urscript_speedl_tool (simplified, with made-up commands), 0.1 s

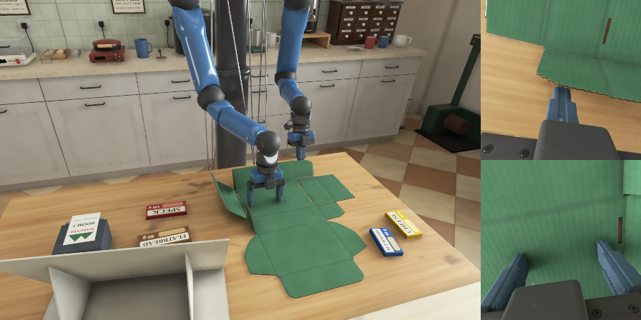R 94 668 828, 0 100 -1, -96 0 -28, 93. L 252 644 1044, 7 97 -24, -96 0 -28, 0. Base. Camera 683, 1 52 85, 100 -2 0

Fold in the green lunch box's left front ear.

right: speedl(in_tool([0.000, 0.000, 0.000, 0.00, 0.00, 0.00]), a=5)
right: rq_move(0)
left: speedl(in_tool([0.000, 0.000, 0.000, 0.00, 0.00, 0.00]), a=5)
left: rq_move(254)
set_base([0.000, 0.000, 0.00])
